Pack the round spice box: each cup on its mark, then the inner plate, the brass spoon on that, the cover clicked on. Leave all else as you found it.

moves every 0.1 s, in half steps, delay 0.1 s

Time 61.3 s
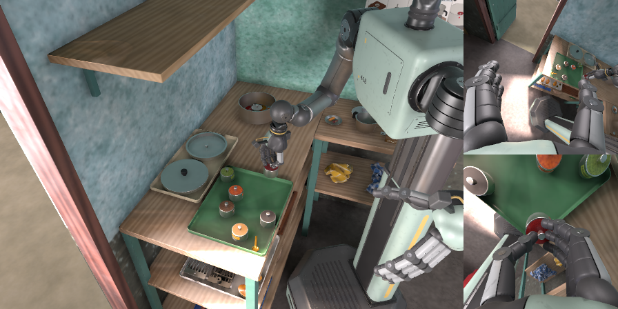C540 R531712495489599502458493590009t500487645i523510645m500514647r477510645e592679554 L564619341428563529515473595126t500576645i523426647m500426647r477426647e684600345

R493498608501536506500
R491500609502538505500
R491500609503536507500e534478537
R489498610505536507500
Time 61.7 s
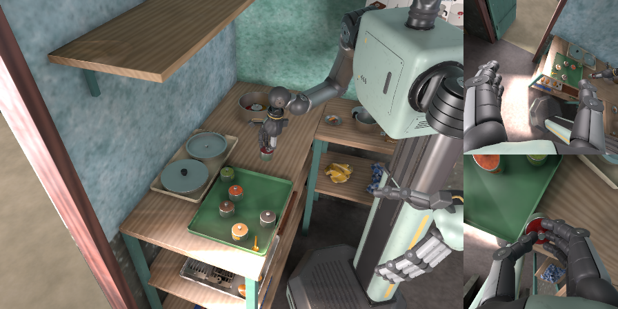C540 R529712518485599506485492599009t500487645i523510645m500514647r477510645e602675564 L564619341428563529515473595126t500576645i523426647m500426647r477426647e684600345

R489498610504536505500
R490500611503538503500
R490500611503538501500
R489500608503536501500
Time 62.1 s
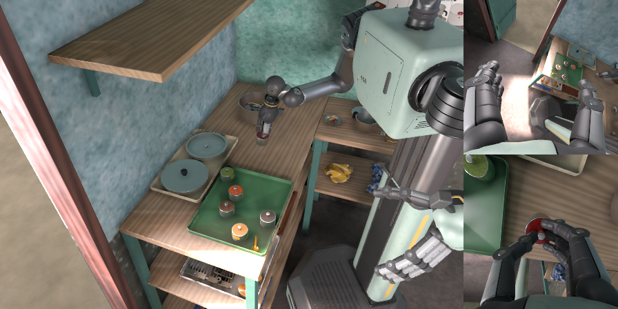C540 R527712542485598512512490599009t500487645i523510645m500514647r477510645e609672568 L564619341428563529515473595126t500576645i523426647m500426647r477426647e684600345

R489500610503536501500
R489500610502536499500
R489498610502536499500e490508487
R489498610499538498500
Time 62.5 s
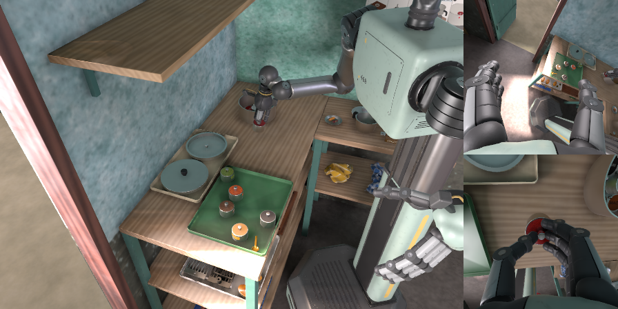C540 R525712565489598515538490592009t500487645i523510645m500514647r477510645e610673567 L564619341428563529515473595126t500576645i523426647m500426647r477426647e684600345

R490500611499538498500
R488498610499536498500m500491497e462510488
R488498612497536497500
R490498607496536495500
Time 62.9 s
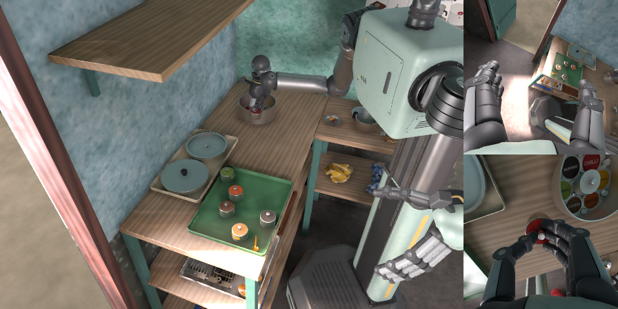C540 R522712589495599516562491578009t500487645i523510645m500514647r477510645e604675564 L564619341428563529515473595126t500576645i523426647m500426647r477426647e684600345

R489496610496536495500e439492510
R489496610497536497500e435490507
R490498611497538497500
R491498609496536495500
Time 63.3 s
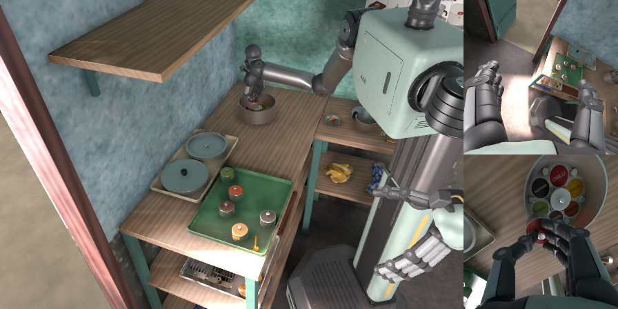C540 R520712613502599511581492559009t500487645i523510645m500514647r477510645e591674565 L564619341428563529515473595126t500576645i523426647m500426647r477426647e684600345

R492496611494536496500
R491498603494534496500
R492502591496530495500
R497508567498522496500
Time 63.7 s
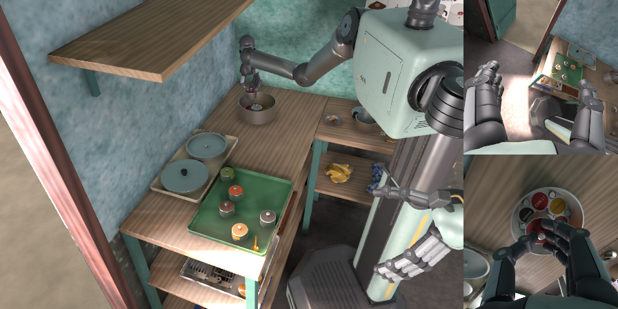C540 R518713635508600504593491536009t500487645i523510645m500514647r477510645e573665571 L564619341428563529515473595126t500576645i523426647m500426647r477426647e684600345

R500512539499514498500
R501508517502508499500
hold
R502496499
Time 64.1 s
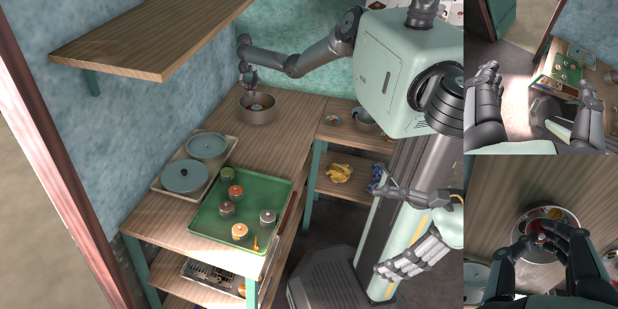C540 R517715642510599502596490527009t500487645i523510645m500514647r477510645e563656574 L564619341428563529515474595126t500576645i523426647m500426647r477426647e684600345

hold
Rt500505499m500490496
hold
hold
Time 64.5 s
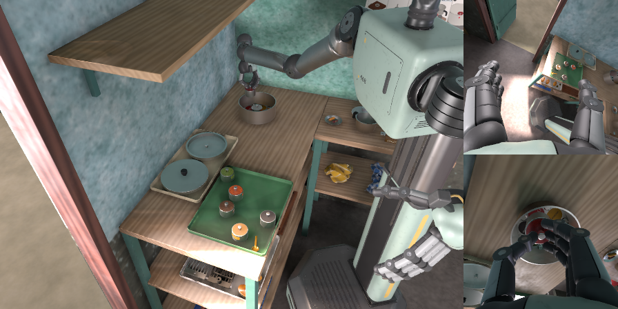C540 R517715642510599503596490527009t500487645i523510645m500513647r477510645e563657574 L564619341428563529515473595126t500576645i523426647m500426647r477426647e684600345

hold
hold
R503496497
hold
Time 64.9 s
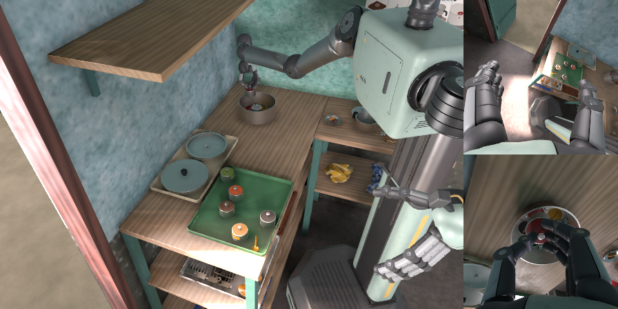C540 R517715642510599503596490527009t500487645i523510645m500513647r477510645e563657574 L564619341428563529515473595126t500576645i523426647m500426647r477426647e684600345

hold
hold
R501512497
R500528496
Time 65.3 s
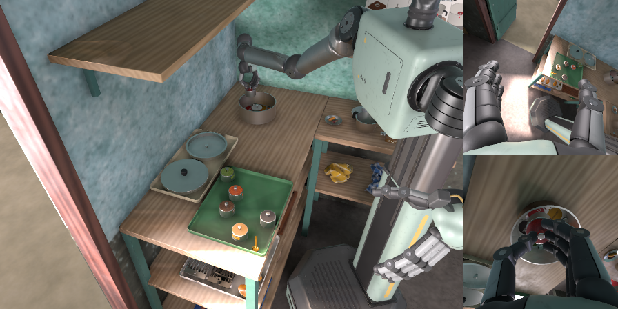C540 R517715642510599503596490527009t500487645i523510645m500513647r477510645e563657574 L564619341428563529515473595126t500576645i523426647m500426647r477426647e684600345

R498544496
R500552500500502500500
R502558499
R502556499
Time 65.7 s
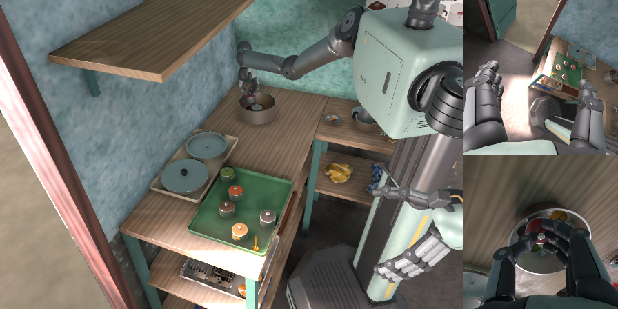C540 R517726642510599502596490527009t500487645i523510645m500513647r477510645e560657571 L564619341428563529515473595126t500576645i523426647m500426647r477426647e684600345

R502544499501500502500
R504530498
R504516498
R504508498
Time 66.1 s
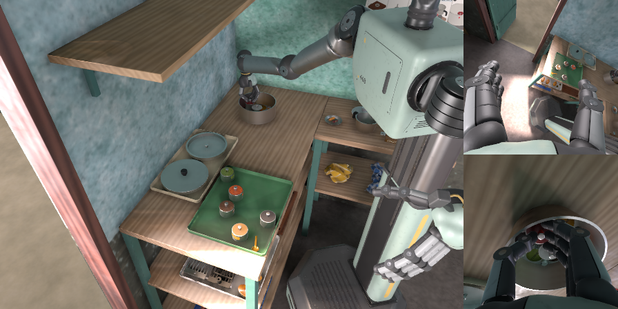C540 R517735641510600502596490527009t500487645i523510645m500513647r477510645e557656570 L564619341428563529515473595126t500576645i523426647m500426647r477426647e684600345

hold
R502500499
hold
hold
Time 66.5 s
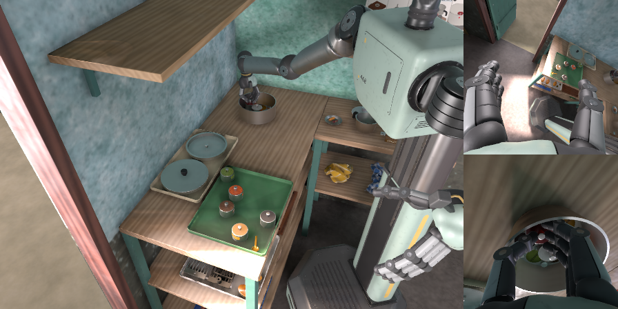C540 R517736641509600502596490527009t500487645i523510645m500513647r477510645e557655570 L564619341428563529515473595126t500576645i523426647m500426647r477426647e684600345

Rt500504498i500499500m500492497r500499500
Rt500501499m500497499
R502496499t500499500i500501500m500501500r500501500
R502492499
R503474501t500499500i500502500m500501500r500502500
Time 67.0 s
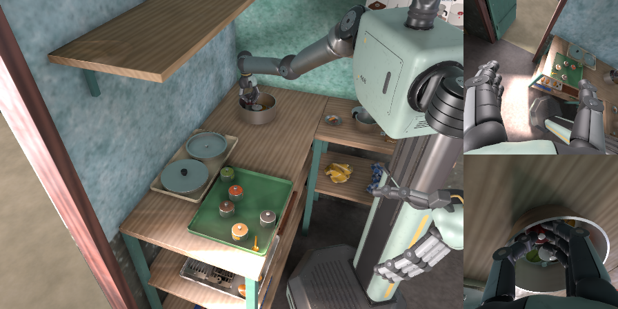C540 R517736641510600502596490527011t500486645i523510645m500515648r477510645e557656570 L564619341428563529515473595126t500576645i523426647m500426647r477426647e684600345

R504452498500498500500t500499500i500502500r500502500
R504426494503492501500t500496500i500504500m500503500r500504500
R505414481506486504500t500493500i500508501m500505500r500508501
R503426448510476507500t500494500i500507501m500504499r500507501
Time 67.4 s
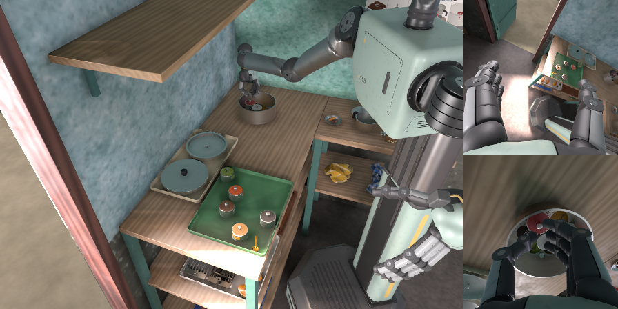C540 R517724641508600504595491530014t500484645i523513645m500516647r477513645e560658570 L564619341428563529515473595126t500576645i523426647m500426647r477426647e684600345

R505450412513468510500m500502499
R506476390513464510500
R507492383513464510500
R508500385512466508500e588536472
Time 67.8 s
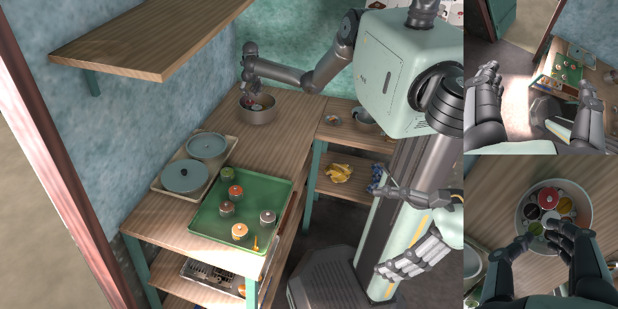C540 R518714622499599516586493550022t500479645i523518646m500519647r477518646e580671565 L564619341428563529515474595126t500576645i523426647m500426647r477426647e684600345

R510502384512464508500e585526474
R508502385512464508500
R509500387510466509500
R510500389508466508500
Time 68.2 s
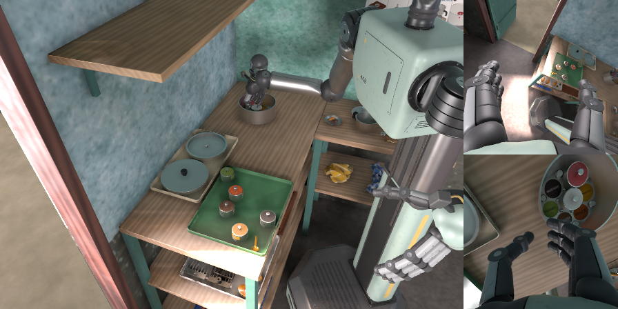C540 R519714598488596524571491570022t500479645i523518646m500519646r477518646e599677559 L564619341428563529515473595126t500576645i523426647m500426647r477426647e684600345

R508502385508464508500
R505502388507464506500
R505502388504464505500
R507500388504464505500
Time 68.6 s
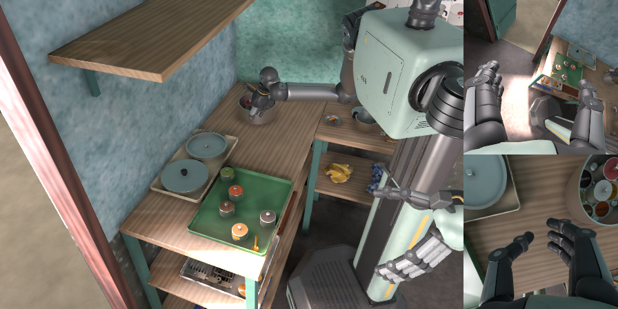C540 R520715573477594525551489586022t500479645i523518646m500519646r477518646e612678556 L564619341428563529515473595126t500576645i523426647m500426647r477426647e684600345

R507500388502464505500
R507500392499464503500
R506500390498464501500e501490522
R506500390498464501500e487490525
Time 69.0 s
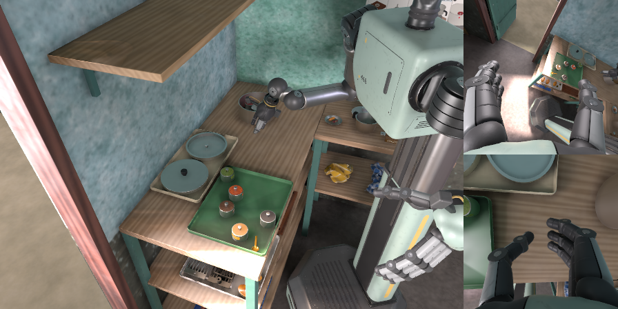C540 R521715548468593520526489596022t500479645i523518646m500519646r477518646e618676558 L564619341428563529515473595126t500576645i523426647m500426647r477426647e684600345

R506500390497464499500
R505498386496464495500
R504498389495464493500
R504498391495464493500
